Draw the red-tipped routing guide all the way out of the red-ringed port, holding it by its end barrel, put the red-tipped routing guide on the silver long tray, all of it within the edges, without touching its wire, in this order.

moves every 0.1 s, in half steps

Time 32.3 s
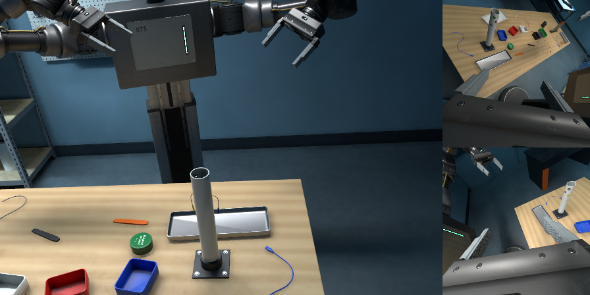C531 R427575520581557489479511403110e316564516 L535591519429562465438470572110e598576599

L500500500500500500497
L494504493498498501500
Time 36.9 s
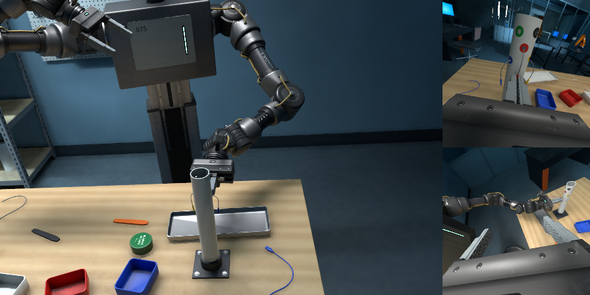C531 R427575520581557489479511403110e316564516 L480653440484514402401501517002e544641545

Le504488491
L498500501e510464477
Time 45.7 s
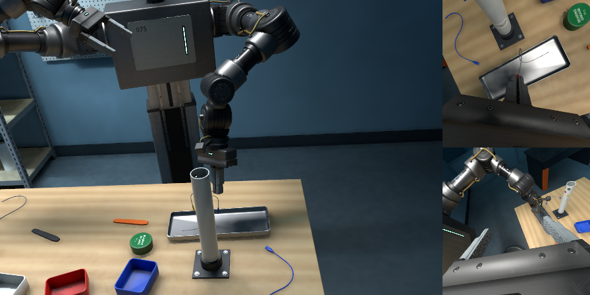C531 R427575520581557489479511403110e316564516 L487674471495593464425521563003e534574522

L568552507503500495500
L569552509505500495500
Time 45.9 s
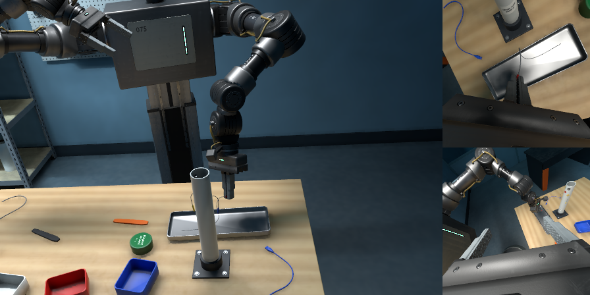C531 R427575520581557489479511403110e316564516 L495680472497594465426521563003e539578523

L567552509507500494500
L565552510507500494500
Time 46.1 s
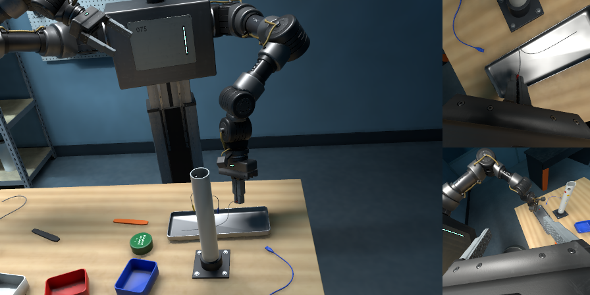C531 R427575520581557489479511403110e316564516 L502685473499595468426521564003e542581524

L561552511505500495500e537546515
L553552511503500497500
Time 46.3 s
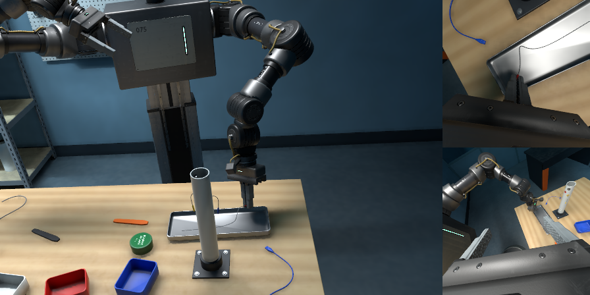C531 R427575520581557489479511403110e316564516 L508691474501595469427521564003e545586525

L537548507503500497500
L518538504
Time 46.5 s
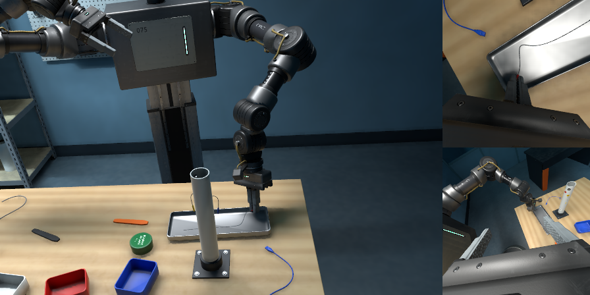C531 R428575520581557489479511403110e317564516 L512696474501596470427521565003e547590527

L505526503
L501514502
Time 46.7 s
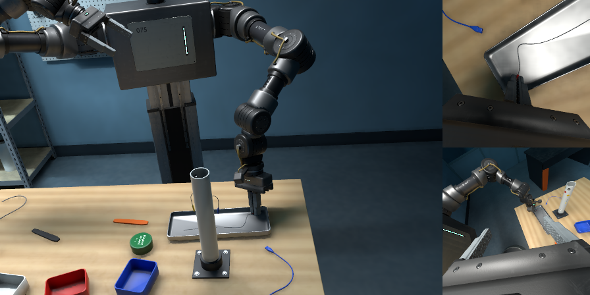C531 R427575520581557489479511403110e317564516 L512699475501596470427521565003e547592527

L500506500
hold
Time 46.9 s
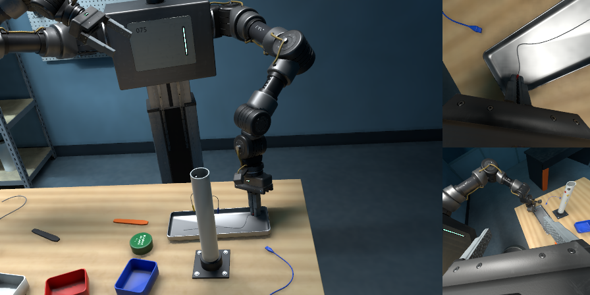C531 R427575520581557489479511403110e317564516 L512699475501595470427521565003e547593527

hold
hold
L498498501500500500512
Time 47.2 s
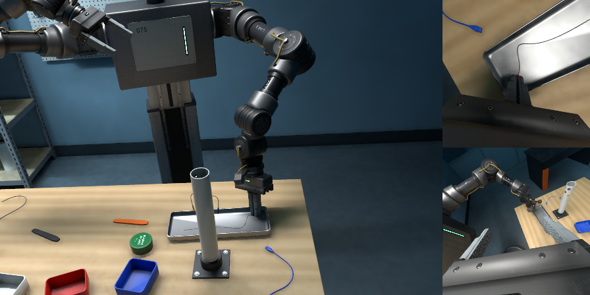C531 R427575520581557489479511403110e317564516 L512699475501596470427521565003e547593527

hold
L500500500
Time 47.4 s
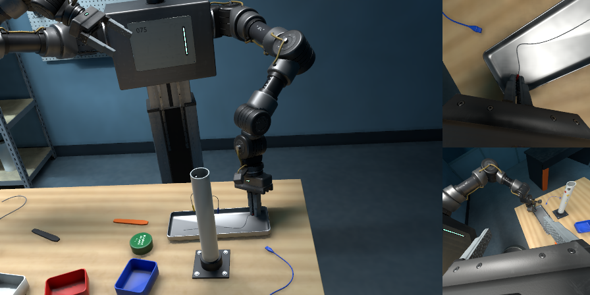C531 R427575520581557489479511403110e317564516 L512699475501596470427521565013e547593527

hold
L501498502
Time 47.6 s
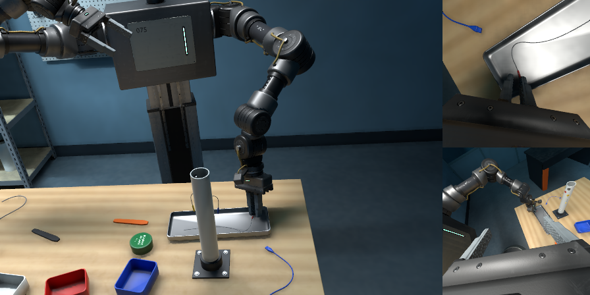C531 R427575520581557489479511403110e317564516 L512699475501596470427521565015e547593527

L502486501
L503470503500500500506
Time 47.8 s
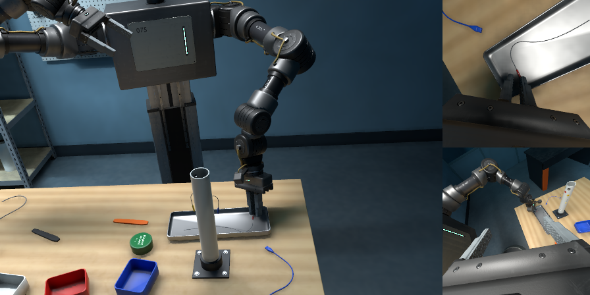C531 R427575520581557489479511403110e317564516 L512698475501596470427521565015e548592527

L503448505
L503428505500500500520
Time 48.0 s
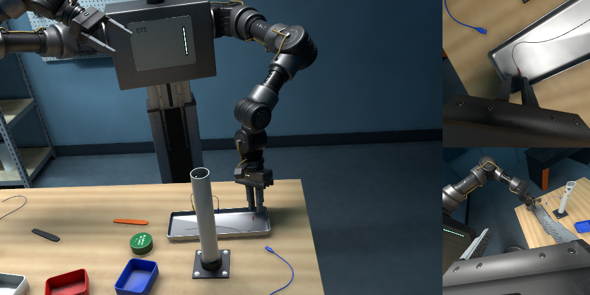C531 R427575520581557489479511403110e317564516 L512693475501595470427521565021e549589527

L502410501
L502402501502500499524
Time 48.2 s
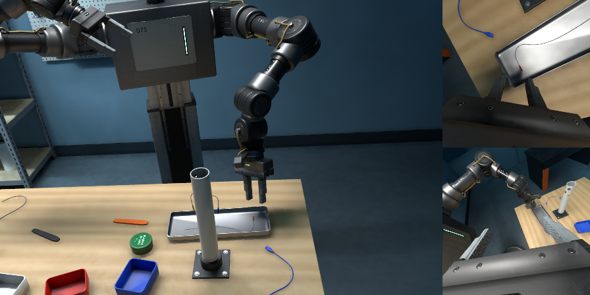C531 R427575520581557489479511403110e317564516 L513683476501595470427521565041e551582529

L500400500
L500406500500500500511e503428512
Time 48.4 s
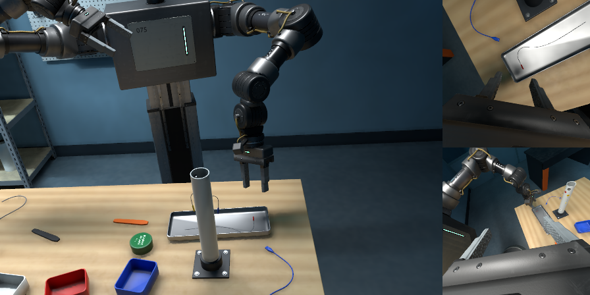C531 R427575520581557489479511403110e317564516 L513672476501596470427521565059e552574530

L500430500e500448508
L500454500e500468506
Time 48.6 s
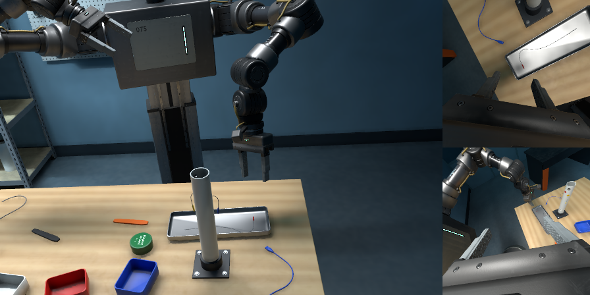C531 R427575520581557489479511403110e316564516 L513664476501595470427521565066e553568531

L500480500
hold
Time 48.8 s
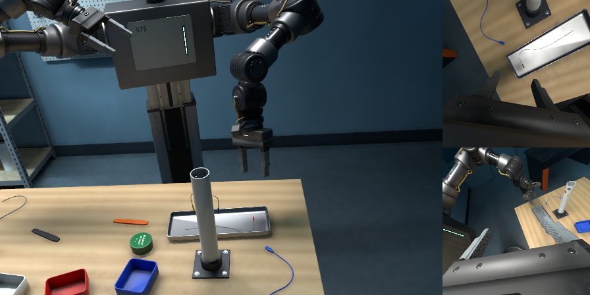C531 R427575520581557489479511403110e316564516 L513661476501595470427521565066e553566532

hold
hold
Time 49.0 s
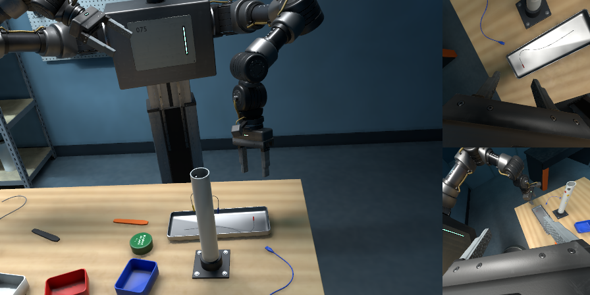C531 R427575520581557489479511403110e316564516 L513662476501595470427521565066e553566532

hold
hold
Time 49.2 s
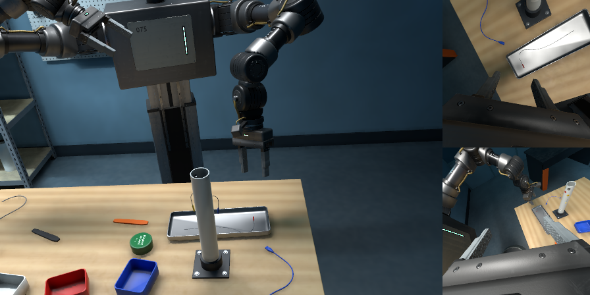C531 R427575520581557489479511403110e316564516 L513662476501595470427521565066e553566532

hold
hold
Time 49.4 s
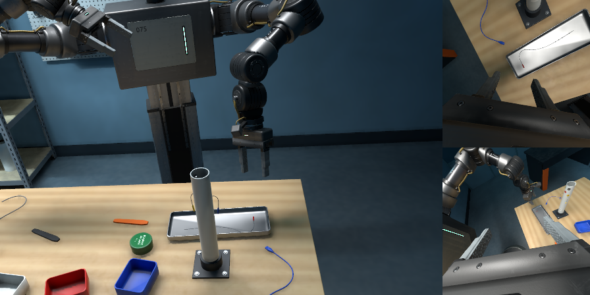C531 R427575520581557489479511403110e316564516 L513662476501595470427521565066e553566532

hold
hold
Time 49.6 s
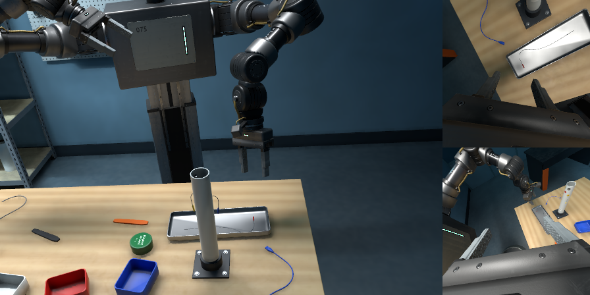C531 R427575520581557489479511403110e316564516 L513662476501595470427521565066e553566532

hold
hold
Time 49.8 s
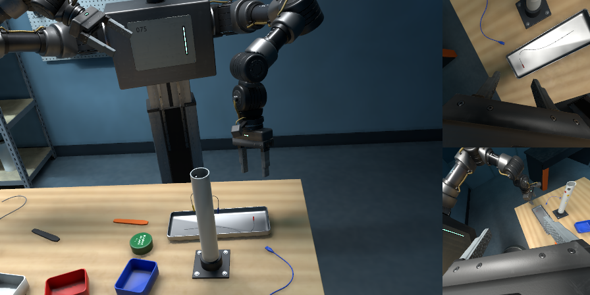C531 R427575520581557489479511403110e316564516 L513662476501595470427521565066e553566532

done
